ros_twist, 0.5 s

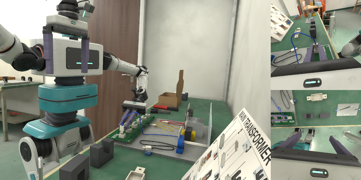R 304 -215 330, 0 0 -100, 0 -100 0, 128. L 344 64 64, 15 -88 -45, -99 -17 0, 20. Base. Camera 830 -628 364, -52 84 -15, 85 53 4

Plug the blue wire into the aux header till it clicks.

right_twist: {linear: {x: 0.000, y: 0.000, z: 0.000}, angular: {x: 0.00, y: 0.00, z: 0.00}}
right_gripper: {position: 0.128}
left_twist: {linear: {x: 0.000, y: 0.000, z: -0.025}, angular: {x: 0.00, y: 0.00, z: 0.00}}
left_gripper: {position: 0.000}
cmd_vel: {linear: {x: 0.000, y: 0.000}, angular: {z: 0.000}}
